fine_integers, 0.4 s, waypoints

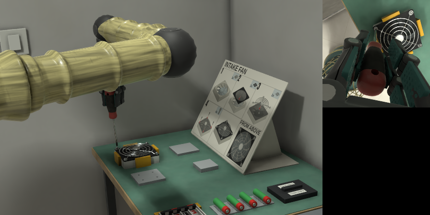R 703 259 203, 0 1 -100, 52 -85 0, 31. Base. Camera -109 -1119 631, 57 78 -28, 80 -60 -6
70307,25870,20256,-30178,-8550,-50,3073,0,0,0

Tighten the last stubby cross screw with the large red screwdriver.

70241,25798,19487,-30507,-7347,-50,0,0,0,-1
